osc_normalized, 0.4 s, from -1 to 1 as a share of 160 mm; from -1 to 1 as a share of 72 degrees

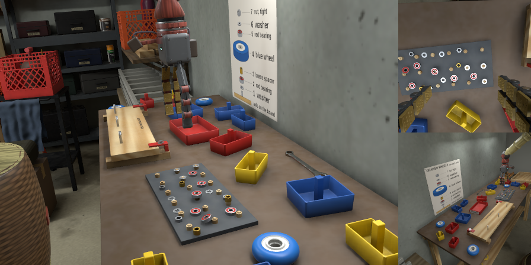R 524 -212 168, 0 -1 -100, 12 99 -1, 112. Base. Camera 274 -959 387, 35 88 -31, 92 -39 -7

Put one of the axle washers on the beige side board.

[-0.014, 0.287, -0.370, 0.000, 0.001, -0.068, 0.18, 0.000, 0.000, 0.000]
